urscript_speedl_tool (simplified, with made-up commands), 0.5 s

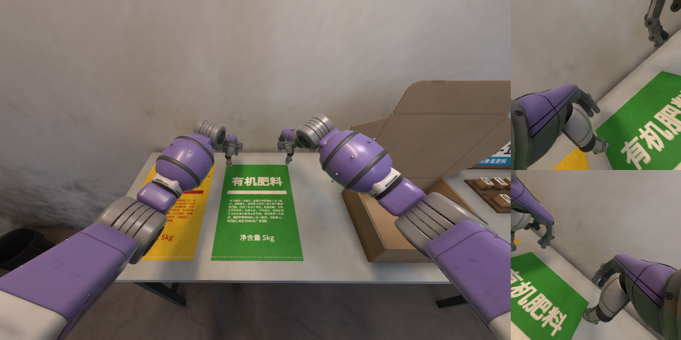R 109 436 507, -3 99 14, -17 -15 97, 52, tips 15 12 124, 24 80 125, 6 80 125, -10 40 67. L -91 482 532, 1 100 4, -18 4 -98, 52, tips 15 -12 124, 24 -79 125, 6 -80 125, -10 -40 66. Base. Head 0 46. Camera 1384, 0 72 70, 100 0 0

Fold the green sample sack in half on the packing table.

right: speedl(in_tool([0.029, 0.063, 0.181, 0.27, 0.00, 0.00]), a=5)
right: rq_move(126)
right: set_thumb([0.000, 0.005, 0.000])
right: set_index([0.000, -0.004, 0.000])
right: set_middle([0.000, 0.000, -0.001])
right: set_ring([0.000, 0.000, -0.002])
left: speedl(in_tool([0.023, -0.040, 0.091, -0.08, 0.00, 0.00]), a=5)
left: rq_move(125)
left: set_thumb([0.000, -0.005, 0.000])
left: set_index([0.000, 0.000, 0.000])
left: set_middle([0.000, 0.002, -0.001])
left: set_ring([0.000, -0.002, 0.000])
set_base([0.000, 0.000, 0.000])
set_head([0.00, 0.00])
